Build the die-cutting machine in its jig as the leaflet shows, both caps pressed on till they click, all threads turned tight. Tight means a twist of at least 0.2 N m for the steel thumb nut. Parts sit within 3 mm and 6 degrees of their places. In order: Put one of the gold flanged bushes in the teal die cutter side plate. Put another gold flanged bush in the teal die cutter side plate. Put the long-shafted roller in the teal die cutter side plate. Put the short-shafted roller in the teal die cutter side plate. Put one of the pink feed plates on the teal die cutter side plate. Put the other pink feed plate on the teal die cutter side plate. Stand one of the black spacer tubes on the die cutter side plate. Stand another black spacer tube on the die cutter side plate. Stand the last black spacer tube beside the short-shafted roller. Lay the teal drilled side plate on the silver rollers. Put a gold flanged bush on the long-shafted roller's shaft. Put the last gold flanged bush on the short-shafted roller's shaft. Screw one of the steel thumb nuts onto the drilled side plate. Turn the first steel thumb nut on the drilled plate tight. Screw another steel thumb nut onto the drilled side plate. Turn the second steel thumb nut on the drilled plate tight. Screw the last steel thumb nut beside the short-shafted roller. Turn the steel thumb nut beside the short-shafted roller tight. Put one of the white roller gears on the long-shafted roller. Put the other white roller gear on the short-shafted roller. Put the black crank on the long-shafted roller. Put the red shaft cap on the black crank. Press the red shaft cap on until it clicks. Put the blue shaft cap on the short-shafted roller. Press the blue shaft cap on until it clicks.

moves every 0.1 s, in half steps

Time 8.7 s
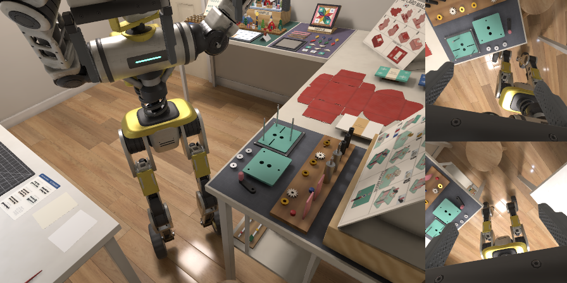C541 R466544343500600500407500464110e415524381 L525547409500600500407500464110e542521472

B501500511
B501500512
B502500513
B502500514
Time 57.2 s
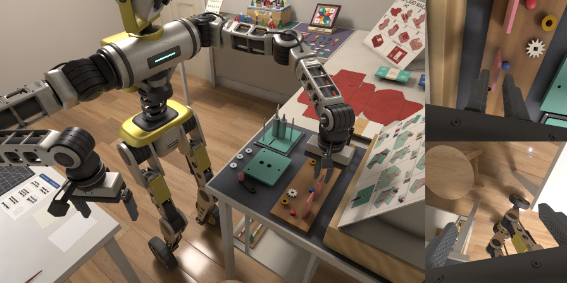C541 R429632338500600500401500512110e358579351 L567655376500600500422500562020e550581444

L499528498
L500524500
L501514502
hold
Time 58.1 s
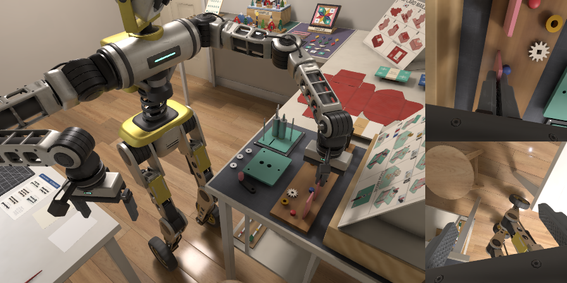C541 R429632338500600500401500512110e358579351 L567659376500600500422500562003e549584443

hold
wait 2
L500480500
L500456500
L500432500
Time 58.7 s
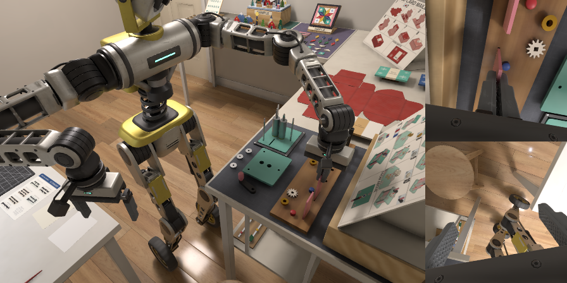C541 R429632338500600500401500512110e358579351 L567653376500600500422500562003e550582444

L499420504
L496422532
L493434564
L491454588
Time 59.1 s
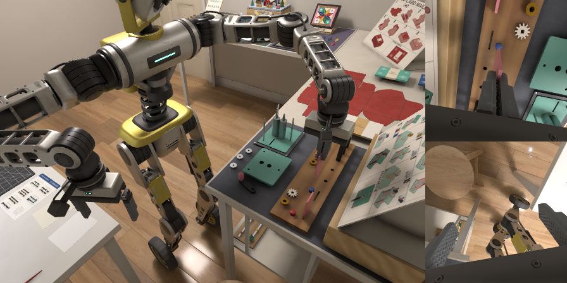C541 R429632338500600500401500512110e358579351 L566637385501600499422501562003e555572453

L490470600
L488478607e525476605
L488478607e515476608
L488476607
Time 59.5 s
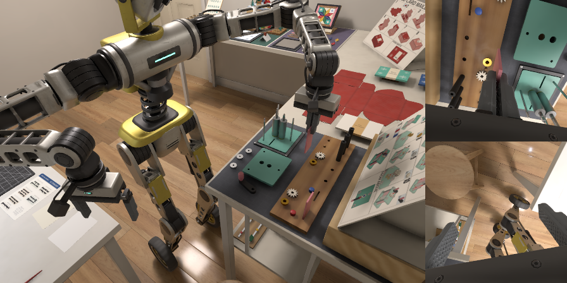C541 R429632338500600500401500512110e358579351 L564632408501600499422501562003e561566476

L488476607
L488478607
L488478609
L488478609
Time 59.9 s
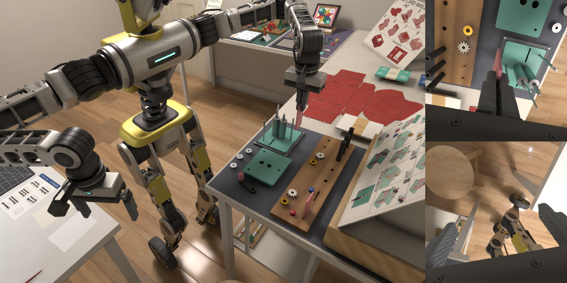C541 R429632338500600500401500512110e358579351 L561627431501600499422501562003e559566500

L490478606501498502500
L490478606
L489482605
L489508596
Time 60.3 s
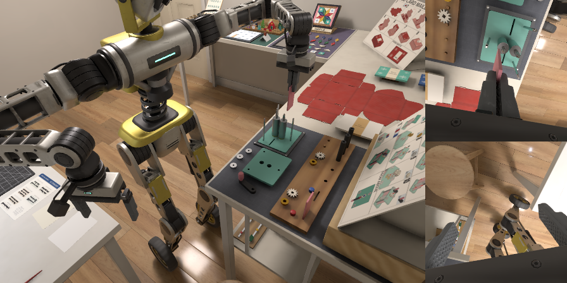C541 R429632338500600500401500512110e358579351 L559623450500600499421501562003e551571523

L491540581
L495576549
L499598519
L501606504
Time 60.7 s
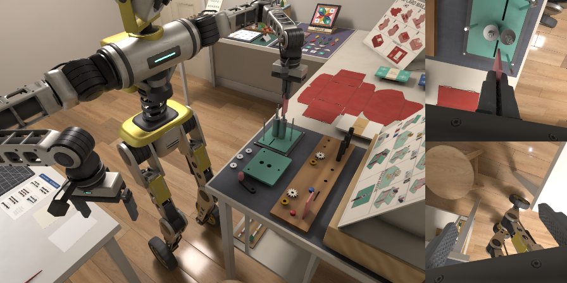C541 R429632338500600500401500512110e358579351 L558640462500600500421500562003e544577533

L500602500
L500580500
L500554500
L500528500
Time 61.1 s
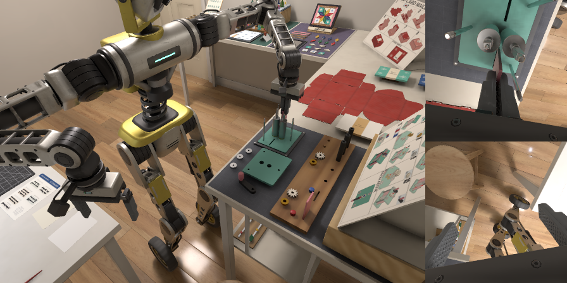C541 R429632338500600500401500512110e358579351 L558655462500600500421500562003e546578530

hold
hold
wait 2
L502500493516500504500e529488461
L506502486529500507500
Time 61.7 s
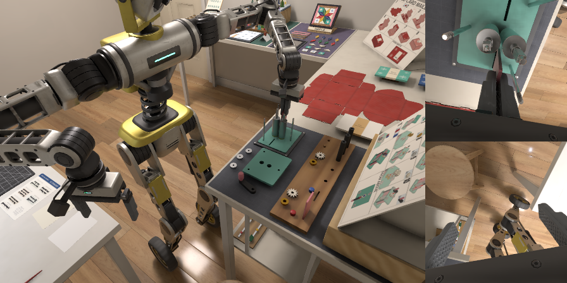C541 R429632338500600500401500512110e358579351 L558656462499600504421497561003e548578527

L510504483531500514500
Re500504500 L511506487524500520500e535488432
L508504492512500513500
L505502496
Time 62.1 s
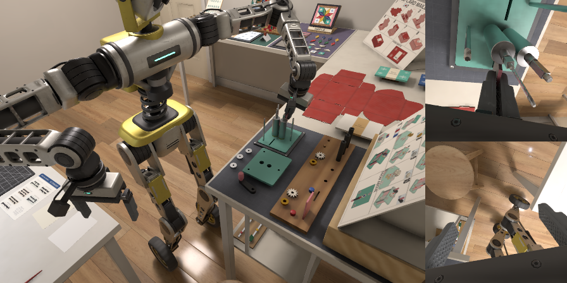C541 R429632338500600500401500512110e358579351 L560657458488597521423478559003e556575513

L502504499
L503502497
L498502501494500493500
L490500503488500485500
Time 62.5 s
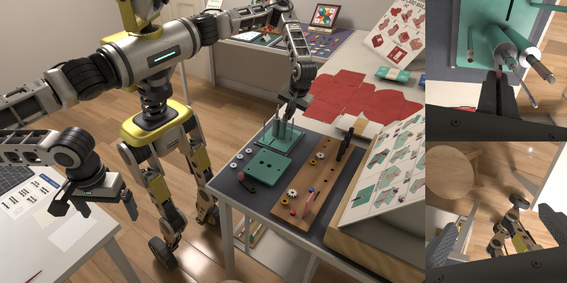C541 R429632338500600500401500512110e358579351 L560657458489597520422479560003e556575513

L486498504485502481500
L486498504485502483500
L491500506483500490500
L494502510480500495500
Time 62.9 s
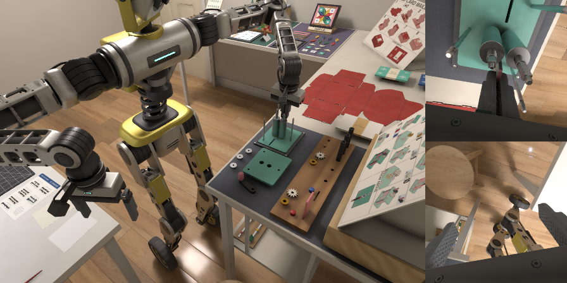C541 R429632338500600500401500512110e358579351 L558657460502600509421496562003e551577522

L498504509484500500500
L502506506489500505500
L503510503
L501512502
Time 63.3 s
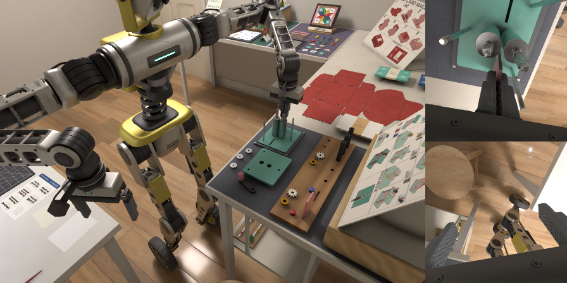C541 R429632338500600500401500512110e358579351 L558658461500600500421500562003e548578528

L500508500
hold
hold
L500500500500500500517
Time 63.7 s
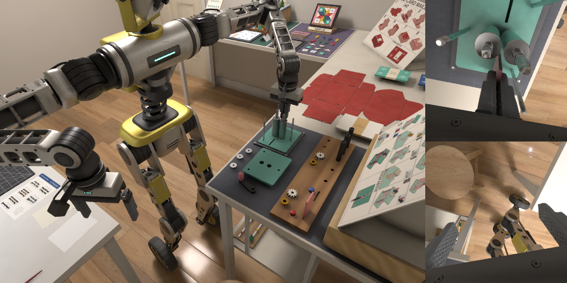C541 R429632338500600500401500512110e358579351 L558659462500600500421500562003e548578528

hold
hold
hold
hold
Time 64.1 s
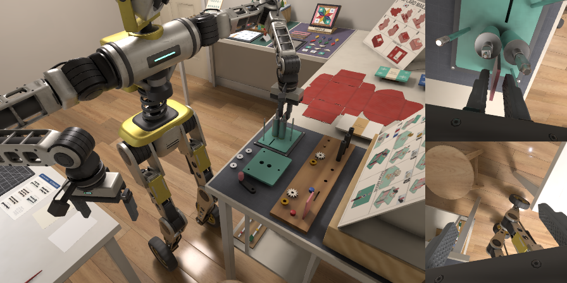C541 R429632338500600500401500512110e358579351 L558659462500600500421500562020e548578528

hold
L500496500
L500474500
L500446500
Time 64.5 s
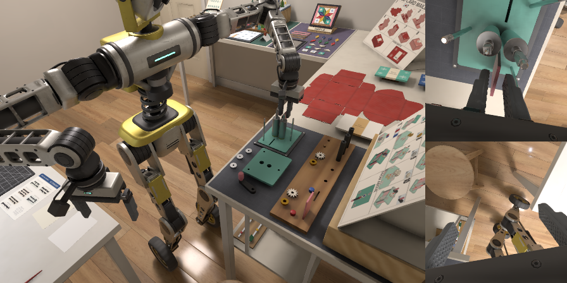C541 R429632338500600500401500512110e358579351 L558655461500600500421500562020e547578529

L499418498500504500500
L501406487500512500500
L499428457500538500500
L498462426500564500500
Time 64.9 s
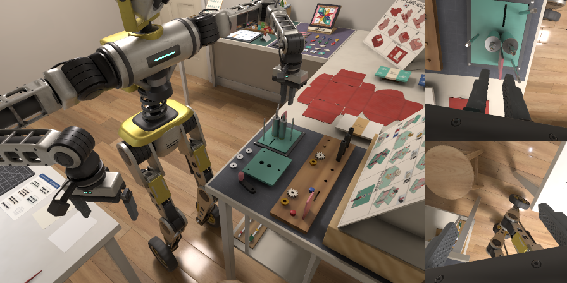C541 R429632338500600500401500512110e358579351 L558639455500600499435501576020e547576529

L498488409502580499500e552466411
L498498407502584499500e548468404
L499500407500582500500e539478406
L498504407499582502500e530484407
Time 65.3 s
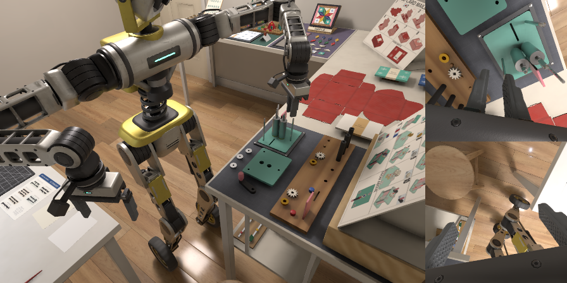C541 R429632338500600500401500512110e358579351 L557638435500600500491500600020e558570508

L498504407498584501500e522486407
L497502405500584500500
L498502407500584500500
L498502407498584501500
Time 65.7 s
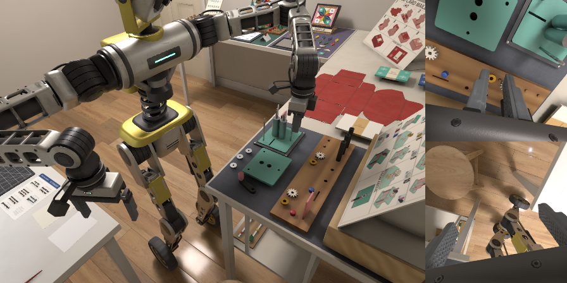C541 R429632338500600500401500512110e358579351 L557639415500600501552500586020e561568487

L498502407498584499500
L498502407498584499500
L498502407500584500500
L499502407500584500500e480506410
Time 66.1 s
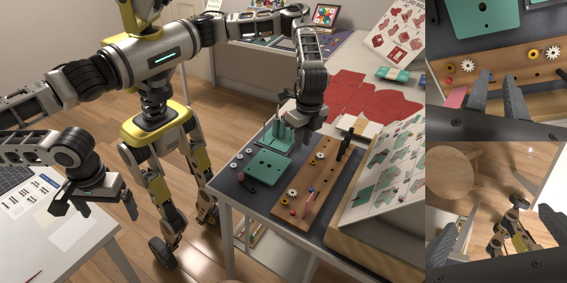C541 R429632338500600500401500512110e358579351 L556639397500600500589500546020e560570468

L498502407498584499500
L498502407498584499500
L499502407499584498500
L499504407500584500500
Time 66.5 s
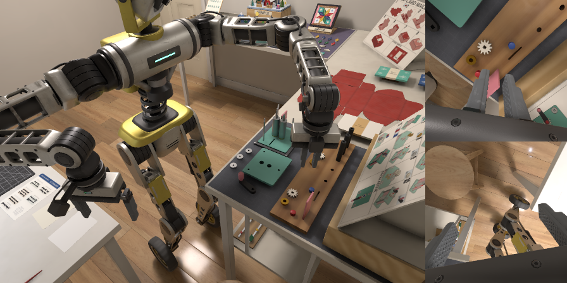C541 R429632338500600500401500512110e358579351 L555640374500600500597500478020e552573448

L499520411498580501500
L499536421498570499500
L501546452499546498500
L501546481499520498500
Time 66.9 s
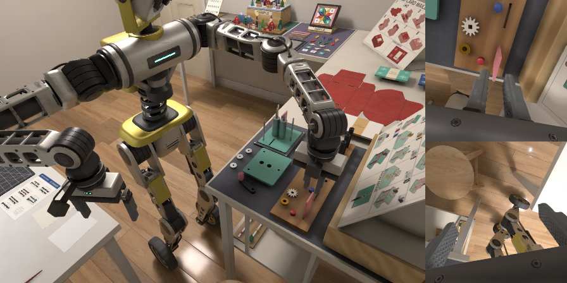C541 R429632338500600500401500512110e358579351 L555648361500600500579501439020e539580431

L503530497
hold
L502502499500500500500
hold
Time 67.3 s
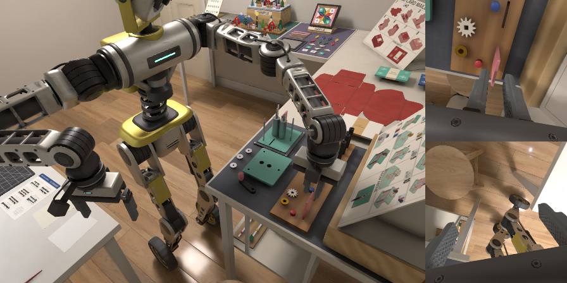C541 R429632338500600500401500512110e358579351 L555650361500600500579500438020e538583430

L500500500
hold
L500504500
L498516499
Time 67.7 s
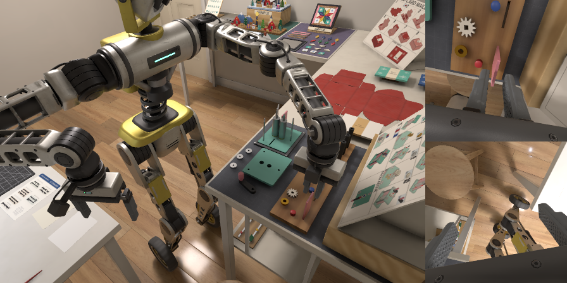C541 R429632338500600500401500512110e358579351 L555651361500600500579500439020e538583430

L498528499
L498532499
L500530500
L499526498
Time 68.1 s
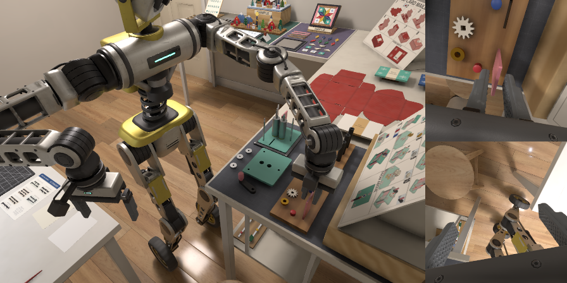C541 R429632338500600500401500512110e358579351 L555657360500600500579500438020e536587428

L500518500
hold
L502502499
hold
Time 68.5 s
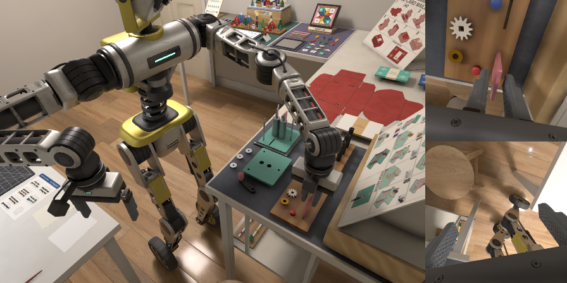C541 R429632338500600500401500512110e358579351 L555659360500600500579500438020e535588428

hold
hold
hold
hold
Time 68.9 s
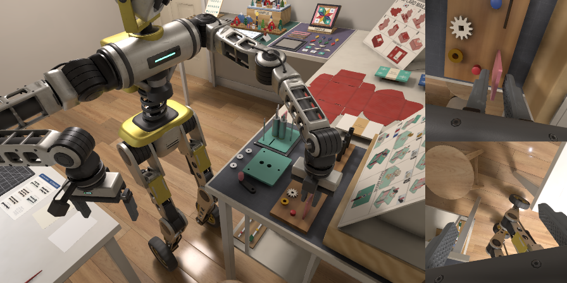C541 R429632338500600500401500512110e358579351 L555659360500600500579500438020e535588428

hold
hold
hold
L500500500500500500480
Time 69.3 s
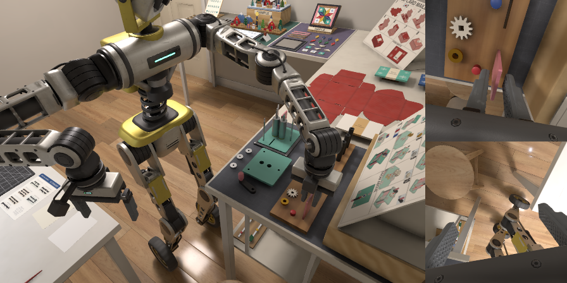C541 R429632338500600500401500512110e358579351 L555659360500600500579500438018e535588428

hold
hold
hold
hold
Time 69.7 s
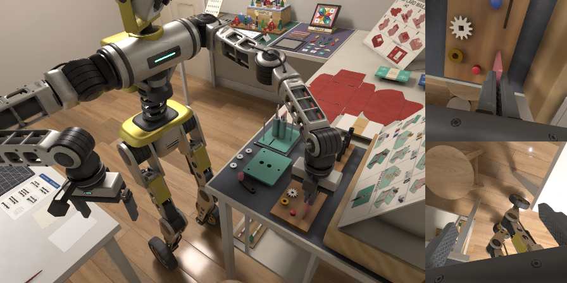C541 R429632338500600500401500512110e358579351 L555659360500600500579500438003e535588428

hold
L500480500
L499456502
L499434513
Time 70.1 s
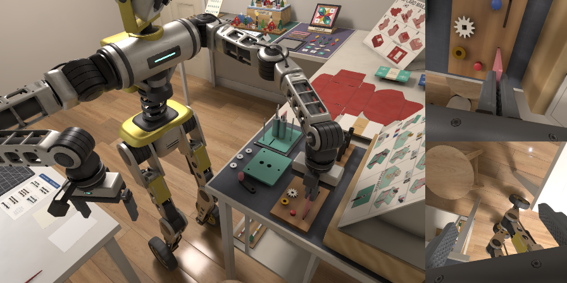C541 R429632338500600500401500512110e358579351 L554653361500600500579500438003e537585429

L497428528
L494450555500500500500
L491482579
L487498597
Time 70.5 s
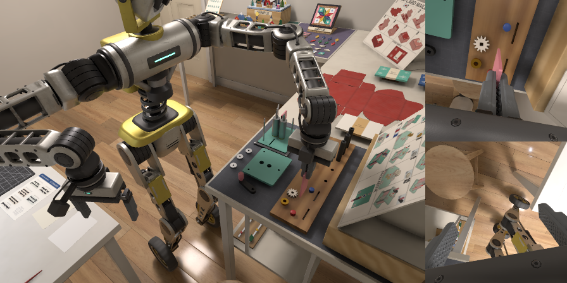C541 R429632338500600500401500512110e358579351 L553644371501600499579499438003e549577443

L484500608e553474602
Re500500500 L483502612
L485502614
L487502611
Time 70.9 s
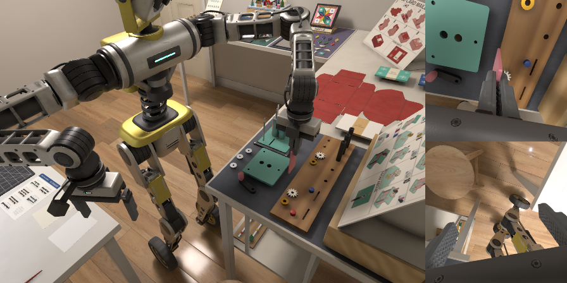C541 R429632338500600500401500512110e358579351 L550644398500600499579499438003e559571465

L485504614
L485502612
L485502612
L485502612
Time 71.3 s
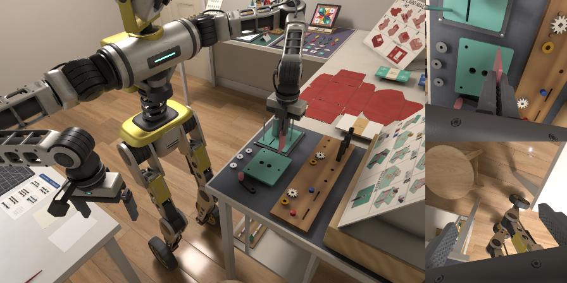C541 R429632338500600500401500512110e358579351 L547644419500600499579499438003e562571488

L485502612
L487514603
L489536588
L493550558
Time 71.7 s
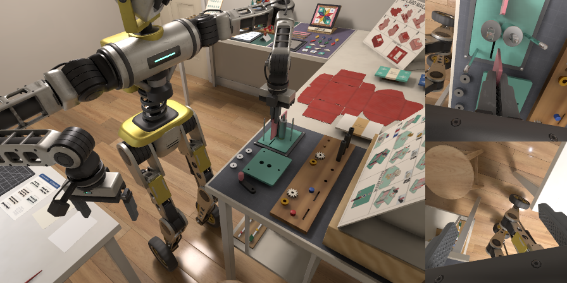C541 R429632338500600500401500512110e358579351 L544648441500600499579499438003e557575510

L498552523
L499536504
L500516500
hold
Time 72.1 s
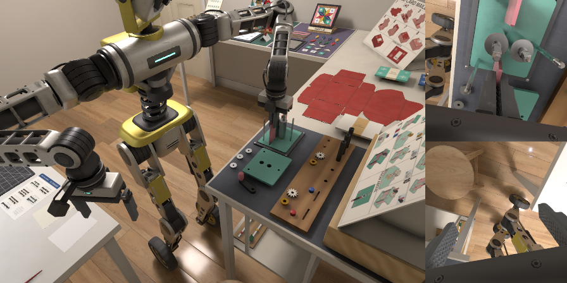C541 R429632338500600500401500512110e358579351 L544656444500600500579500438003e557577511

hold
hold
hold
L506502500500502515500
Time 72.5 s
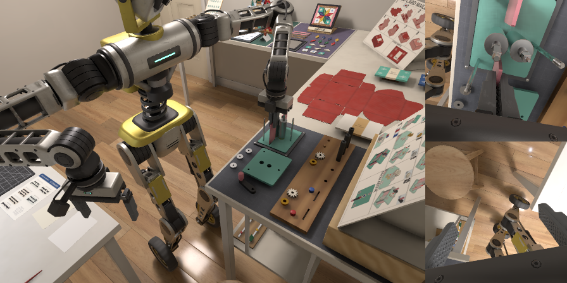C541 R429632338500600500401500512110e358579351 L544656444499600500579501438003e557577511

L515502500502502529500
L517504495507500533500
L516504489514500527500
L509504489510500514500
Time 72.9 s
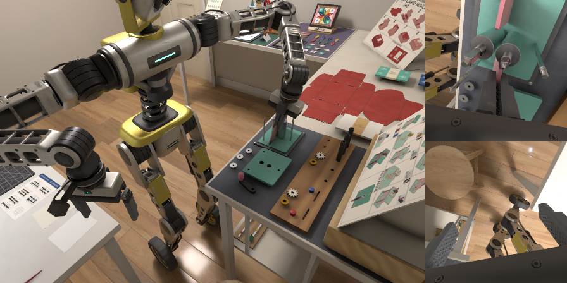C541 R429632338500600500401500512110e358579351 L548657443478597506576521439003e558578508

L503504495
L502504499500500500500
L504504499
L501504504496500493500
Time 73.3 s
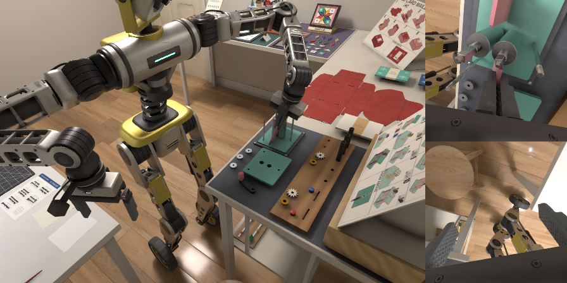C541 R429632338500600500401500512110e358579351 L548657442477597507576522439003e559578506

L497502511489500482500
L494498514485500481500
L493498512487498483500
L492500508495498481500
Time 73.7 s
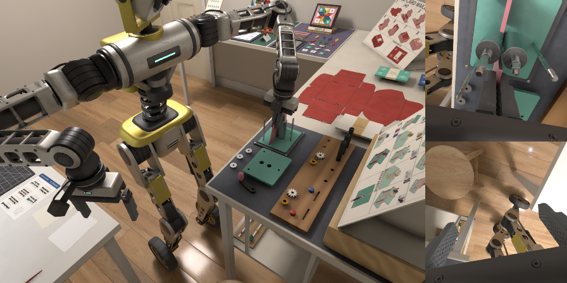C541 R429632338500600500401500512110e358579351 L546657445490599496578506438003e556578514

L491502505501500479500e503494497
L492504500506500484500
L495506497508500490500
L498510499
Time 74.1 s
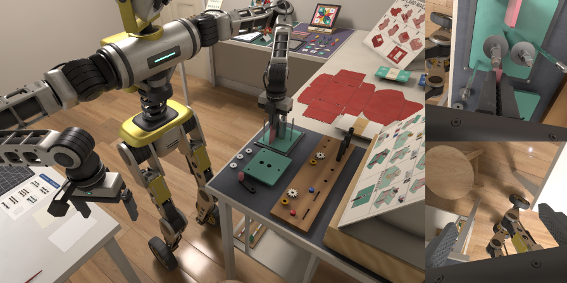C541 R429632338500600500401500512110e358579351 L544658444500600499578499438003e557577511

L500512500
hold
L500502500502500499500
hold
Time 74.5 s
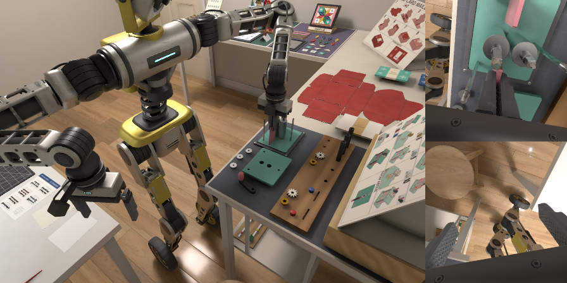C541 R429632338500600500401500512110e358579351 L544659444500600500578500438003e557578510

hold
hold
L502502499500500500510
hold
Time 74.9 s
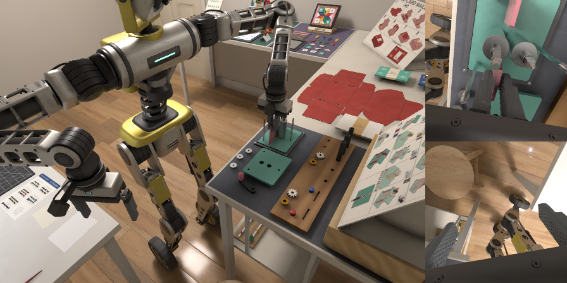C541 R429632338500600500401500512110e358579351 L544659444500600500578500438013e557578510

L500500500
hold
hold
L500500500
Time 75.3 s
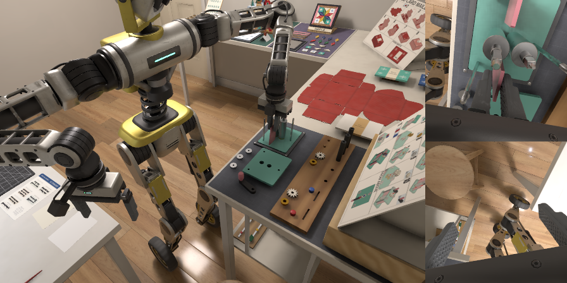C541 R429632338500600500401500512110e358579351 L544659444500600500578500438013e557578510

L500488500
L500464500
L508438498500504500500
L519422493500514500500
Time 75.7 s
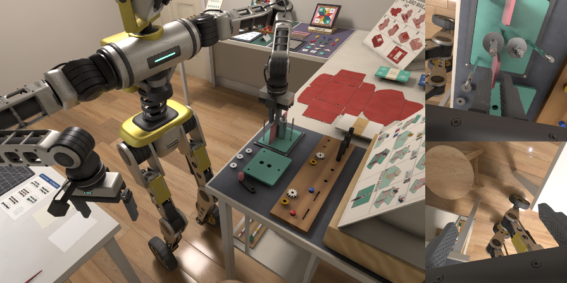C541 R429632338500600500401500512110e358579351 L545650444500600499577500436013e556576512

L543428484500534500500
L576460473502558499500
L598486463502574499500e513488465
L603494461500580500500e515486455
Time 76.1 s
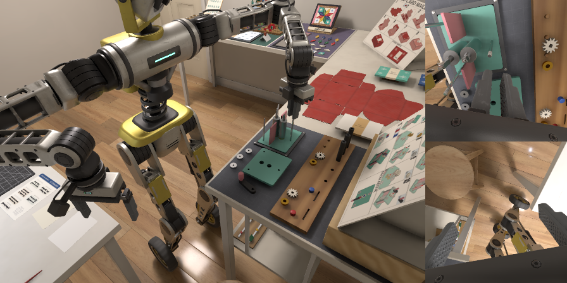C541 R429632338500600500401500512110e358579351 L562642437500600500542500409013e557573509

L603494461500580500500
L605494461500580500500
L605494461500582500500
L606494463499582498500
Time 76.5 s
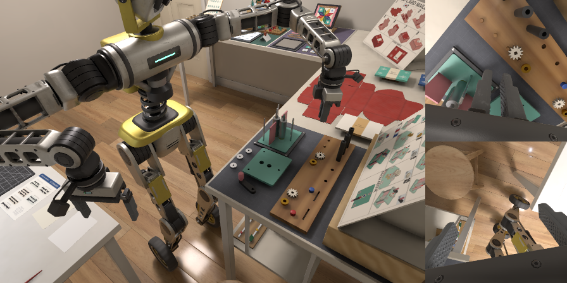C541 R429632338500600500401500512110e358579351 L585640429499600500483500401013e561571497

L602502464499580498500
L594522466499574498500
L573538472499558498500
L541546485499532498500
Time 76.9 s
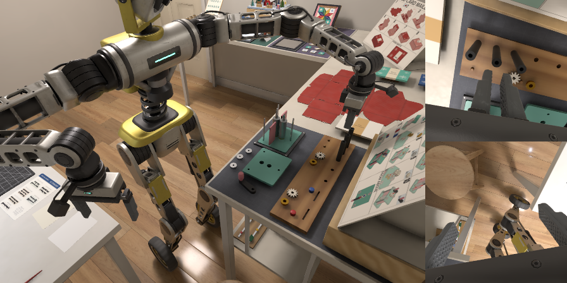C541 R429632338500600500401500512110e358579351 L602645422499600500440499420013e562575482

L515540496499512498500
L502522501
L500506500
hold
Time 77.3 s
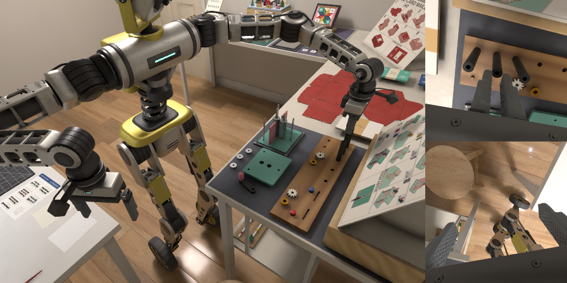C541 R429632338500600500401500512110e358579351 L603649422500600499438500422013e562578479

hold
hold
L499512498500500500519
L499524498
